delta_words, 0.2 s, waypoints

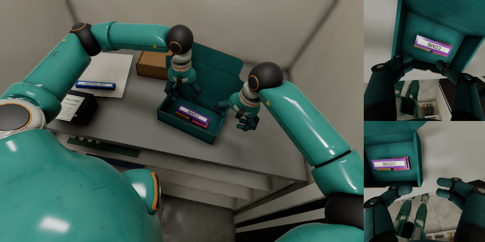R 205 515 353, -1 98 17, 88 9 -46, 44, tips 0 -31 130, 12 30 131, -12 30 131. L 43 525 454, 12 99 2, 97 -11 -21, 46, tips 0 33 146, 12 -30 146, -12 -31 146. Base. Camera 667, 6 83 55, 100 -7 0

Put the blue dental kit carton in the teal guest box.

R right 0t500500500i500500500m500501500 L left 6 up 5 near 2 tipaway 3 cw 15 open 1t500500500i500501500m500500500 B500500500
